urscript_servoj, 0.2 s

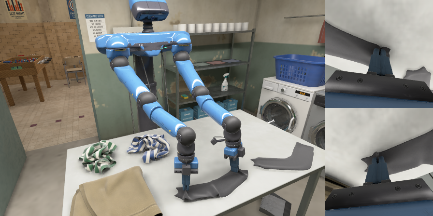R joints -10 61 26 -6 -78 38, 757 -115 861, 17 -8 -98, 45 90 0, 3. L joints -8 58 31 -6 -81 35, 757 145 861, 17 8 -98, -44 90 0, 4. Torso joints 614. Base. Camera 1282 -418 1476, -86 34 -39, 38 92 -3
servoj([-0.1829, 1.0653, 0.4534, -0.1127, -1.3689, 0.6590]) # right
rq_move(246) # right
servoj([-0.1375, 1.0195, 0.5461, -0.1036, -1.4118, 0.6048]) # left
rq_move(245) # left
set_torso([0.614])
set_base([0.000, 0.000, 0.0000])

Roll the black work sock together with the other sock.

servoj([-0.2069, 0.9894, 0.6760, -0.1494, -1.4739, 0.6509]) # right
rq_move(255) # right
servoj([-0.1590, 0.9552, 0.7432, -0.1342, -1.4971, 0.5967]) # left
rq_move(250) # left
set_base([0.000, 0.000, 0.0001])
